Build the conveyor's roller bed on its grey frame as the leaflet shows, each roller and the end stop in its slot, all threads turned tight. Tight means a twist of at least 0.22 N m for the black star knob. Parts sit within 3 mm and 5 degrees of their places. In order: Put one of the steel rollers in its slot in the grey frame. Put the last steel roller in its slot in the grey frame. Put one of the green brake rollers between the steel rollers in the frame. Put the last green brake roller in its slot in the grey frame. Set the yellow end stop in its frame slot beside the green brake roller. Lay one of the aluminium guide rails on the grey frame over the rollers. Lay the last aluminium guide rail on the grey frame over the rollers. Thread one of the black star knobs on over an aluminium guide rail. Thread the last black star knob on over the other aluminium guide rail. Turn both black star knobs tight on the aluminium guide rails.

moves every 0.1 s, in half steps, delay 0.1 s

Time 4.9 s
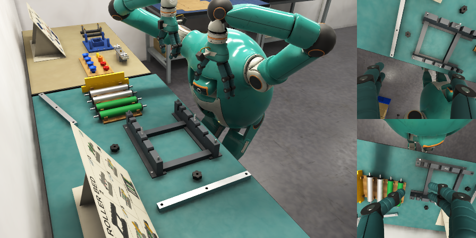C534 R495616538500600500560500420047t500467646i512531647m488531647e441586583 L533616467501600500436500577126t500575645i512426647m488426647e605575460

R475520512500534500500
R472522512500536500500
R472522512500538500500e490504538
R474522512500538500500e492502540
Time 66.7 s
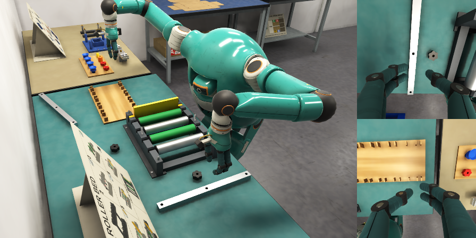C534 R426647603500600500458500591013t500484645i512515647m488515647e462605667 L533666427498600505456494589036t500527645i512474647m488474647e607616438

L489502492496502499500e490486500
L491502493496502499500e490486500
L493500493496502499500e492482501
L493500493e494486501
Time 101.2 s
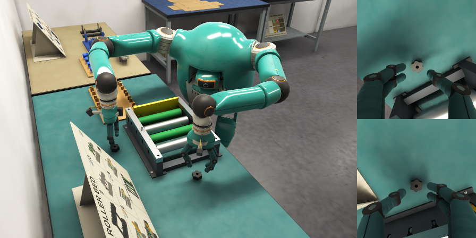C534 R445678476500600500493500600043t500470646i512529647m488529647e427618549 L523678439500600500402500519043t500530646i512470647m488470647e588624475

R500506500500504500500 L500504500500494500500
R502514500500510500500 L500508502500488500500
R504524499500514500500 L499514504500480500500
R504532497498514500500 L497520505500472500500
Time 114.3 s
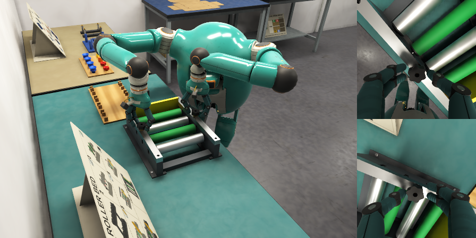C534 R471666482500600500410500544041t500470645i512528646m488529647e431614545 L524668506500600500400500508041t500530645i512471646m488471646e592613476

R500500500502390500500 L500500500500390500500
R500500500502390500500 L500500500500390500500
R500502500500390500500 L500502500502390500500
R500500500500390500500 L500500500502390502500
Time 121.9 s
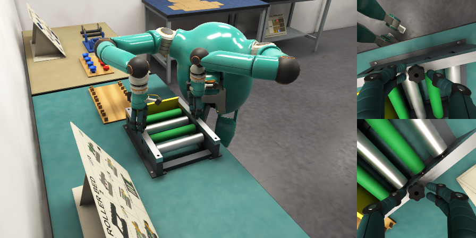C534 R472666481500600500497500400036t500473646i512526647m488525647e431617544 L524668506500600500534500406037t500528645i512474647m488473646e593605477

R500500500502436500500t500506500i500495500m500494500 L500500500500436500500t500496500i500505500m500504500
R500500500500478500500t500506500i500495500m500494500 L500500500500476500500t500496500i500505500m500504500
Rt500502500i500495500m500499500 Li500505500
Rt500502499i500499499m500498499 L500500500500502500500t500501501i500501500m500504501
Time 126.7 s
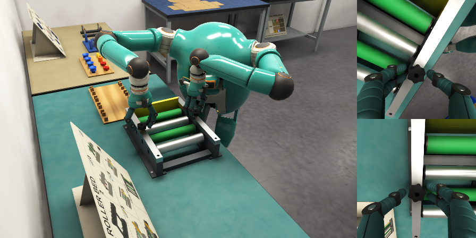C534 R472666481500600500576500565041t500470645i512528646m488528647e431611545 L524668506501600500547499588041t500529645i512472647m488472646e591620475

R500500500500390500500e500500500 L500500500500390500500
R500500500500390500500 L500500500500390500500
R502500500500390500500 L500498500500390500500
R500504500502390502500 L500500500502390500500e506488499
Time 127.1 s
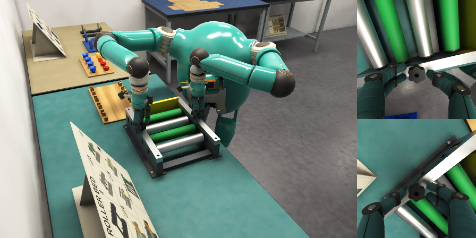C534 R472666481500600500502500600041t500470645i512528646m488528647e431612545 L524668506501600500466500594041t500529645i512472647m488472646e591618475

R500498500500390502500 L500500500500390502500
R500498500500390500500 L500500500500390500500
R500498500500390500500 L500498500500390500500
R500502500500390500500e500502500 L500500500502390500500e504484501
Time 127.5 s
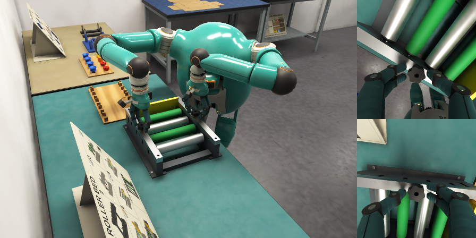C534 R472666481500600500427500569041t500470645i512528646m488528647e431614544 L524668506500600500407500537041t500529645i512472647m488472646e592615475

R500500500500390500500 L500500500502390500500
R500498500500390502500 L500500500500390500500
R500502502500390502500 L500500500500390500500
R500500500500390500500 L500500500502390500500e503480504
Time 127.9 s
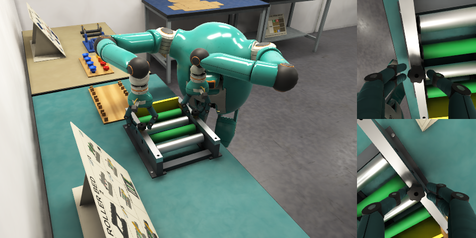C534 R472666481500600500400500492041t500470645i512528646m488528647e431615544 L524668506500600500410500456041t500529645i512472647m488472646e593612476

R500500500502390500500 L500500500502390500500
R500500500502390500500 L500500500500390500500
R500502500500390500500 L500500500500390500500
R500500500500390500500 L500500500502390500500
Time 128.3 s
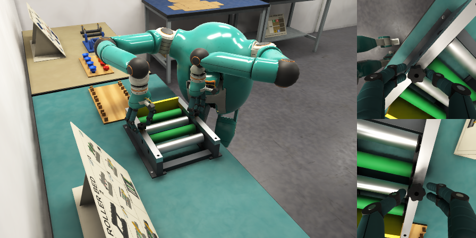C534 R472666481500600500431500428041t500470645i512528646m488528647e431616544 L524668506500600500462500407041t500529645i512472647m488472646e593609476

R500498500500390502500t500504500i500496500m500496500e502500498 L500500500502390500500t500496500i500505500m500504500
R500500500500390502500i500495500m500495500 L500498500500390500500m500505500
R500500500500398500500t500504500m500495500 L500500500500396500500t500496500i500505500e501476506
R500500500500436500500t500504500i500495500m500495500 L498500500500436500500t500496500i500505500m500505500
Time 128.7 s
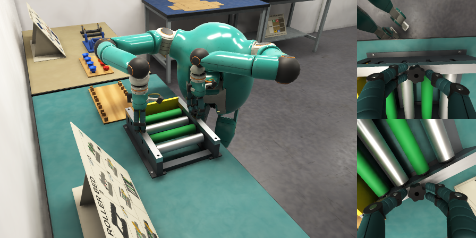C534 R472666482500600500516500401033t500474645i512524646m488524647e431617544 L524668506500600499551500414033t500526645i512476647m488476646e593604478

R500500500500476500500t500504500i500495500m500495500 L500500500500478500500t500496500i500505500m500504500
Rt500504500i500495500m500495500 Lt500501500i500505500m500504500
R500500500500502500500t500501500i500499500m500499500 L500500500t500501500i500501500m500504500
Rt500512496i500491497m500491497 Lt500494498i500505498m500504499
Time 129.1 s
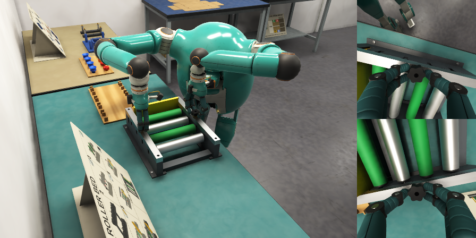C534 R472666481500600500526500403029t500476646i512522647m488521647e431617544 L524668506500600499559500420030t500526645i512479647m488479647e593604478

R500502500500508500500t500523490i500482493m500482493 L500500500500508500500t500480493i500514495m500512496
R500502500500546500500t500531485i500476490m500476490 L500500500500546500500t500470487i500522491m500520492
R500500500500588500500 L500500500500588500500t500469485i500524490m500522490
R500500500500606500500i500477491m500476491 L500500500500608500500t500475489i500520492m500519493
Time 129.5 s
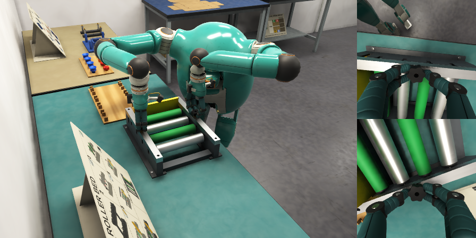C534 R472666482500600500491500400025t500478644i512520646m488520646e431617544 L524668506500600500529500404025t500522645i512480646m488480646e593606477

R500500498500610498500e500488502 L500500500500610500500m500518493
R500500498500612498500m500477490 L500500502498610500500t500473488i500522491m500520492
R500500498500612500500 L500500502498610500500t500470486i500524490m500523491
R500500500500610500500 L500500500498610500500t500473488i500522491m500520492
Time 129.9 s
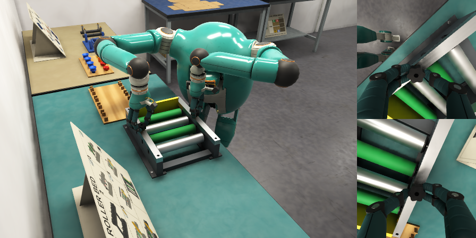C534 R472666481500600500427500432025t500478644i512520646m488519646e431616544 L524668506500600500457500410025t500522645i512480646m488481646e593609477

R498500500498610500500 L500500500498610500500t500470486i500524490m500522491e502508498
R498500500498610500500 L502500500498610500500
R498500498500610500500 L502500500500610500500t500473488i500522492m500520492
R498500498500610500500 L502500500500610500500t500470486i500524490m500522491
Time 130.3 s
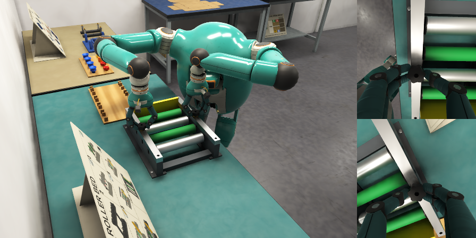C534 R472666481500600500402500519025t500478645i512520646m488519646e431615544 L524668506500600500402500481025t500522645i512480646m488481646e593613476

R498500500500610500500e500490502 L502500500498610500500
R498500500500612500500 L502500500498612500500
R498500500500612500500 L500500500498610500500
R498500500498610500500 L500500498498610500500e502508498
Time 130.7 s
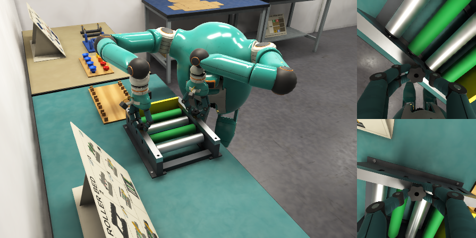C534 R472666481500600500448500586025t500478644i512520646m488519646e431613544 L524668506500600500420500560024t500522645i512480646m488481646e592616475

R498500500498610500500 L502500498498610500500t500473487i500522491m500521491
R498500500500610500500e501486504 L500500498500610500500t500477491i500518494m500517494
R498500502500610498500 L500500498500610500500t500474489i500520492m500519493
R498500502500610500500 L500500498500610500500t500471487i500523491m500521492
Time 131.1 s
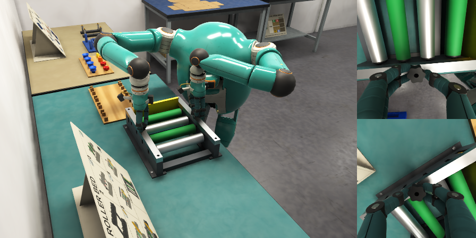C534 R472666481500600500528500596025t500478645i512520646m488519646e431611545 L524668506500600500491500600025t500522645i512481646m488481646e591618475

R498500502500612500500 L500500500498612500500t500470485i500524490m500522491
R498500502500610500500 L500500500498610500500
R498500502500610500500 L500500498500610500500
R498500502500610500500 L500500498500610500500t500475489i500520492m500518493
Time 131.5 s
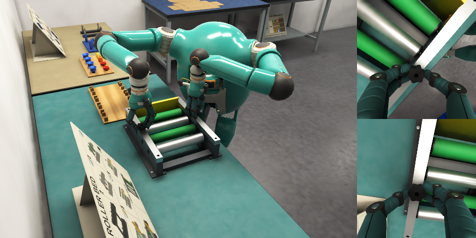C534 R472667481500600500585500552025t500478644i512520646m488519646e432611545 L524668506500600500560500580024t500522645i512481646m488481646e591621475

R498500502500610500500e501486504 L500500500500610500500t500476490i500519493e502506498
R500500502500610500500 L500500500500610500500t500473488i500522492m500520492
R500500502500604500500t500523491i500483494m500482494 L500500500500602500500t500478491i500518494m500516494
R500500502500564500500t500508497i500494498m500494498 L500500500498564500500t500492497i500506498m500506498
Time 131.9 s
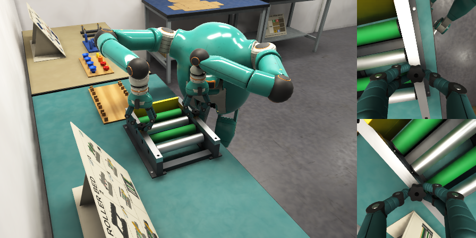C534 R472667481500600500593500463025t500478645i512520646m488520646e432608545 L524668506500600500600500501025t500522645i512480647m488481646e591624475

R500500502500522500500t500499500i500501500m500501500 Lt500501500i500499500m500499500
Rt500498500i500502500m500502500 L500500500500504500500t500502500i500498500m500498500
Rt500497500i500503500m500503500 Lt500503500i500497500m500497500
Rt500496500i500503500m500503500 Lt500504500i500497500m500496500
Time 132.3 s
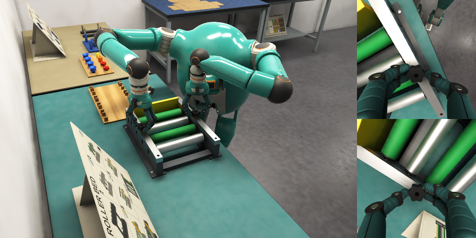C534 R472667481500600500589500454030t500475645i512523646m488523646e432608545 L524668506500600500600500490030t500525645i512478647m488478646e590624475

R500500500t500494500i500506500m500506500 Lt500506500i500493499m500493500
Rt500497500 Lt500504501i500495500
R500500498500492500500 L500500500500492500500m500496500
R500500500500456500500 L498500500500454500500
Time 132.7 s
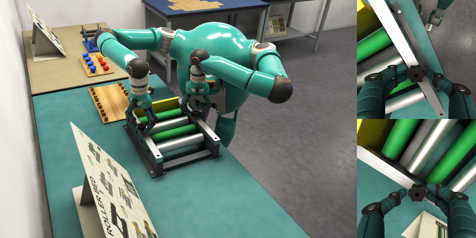C534 R472667481500600500590500457040t500471645i512528646m488528647e432608545 L524668506500600500600500493041t500530645i512472647m488472646e590624475

R500500500500416500500 L498500500500412500500
R500500500500398500500t500500501 L500500500502396500500e506488499
R500500500500396502500 L500500500502392500500
R500500500500396502500e500500500 L500500500500390500500
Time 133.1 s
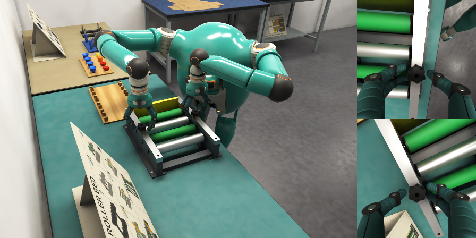C534 R472667481500600500597500525041t500471645i512529646m488528647e431610545 L524668506500600500579499561041t500530646i512472647m488471646e591622475

R500500500500396500500 L500498500500392500500
R500498500500394500500 L502500500500392500500
R500500500500394500500 L500500500500390500500e502484502
R500502500500396500500 L500500500502390500500
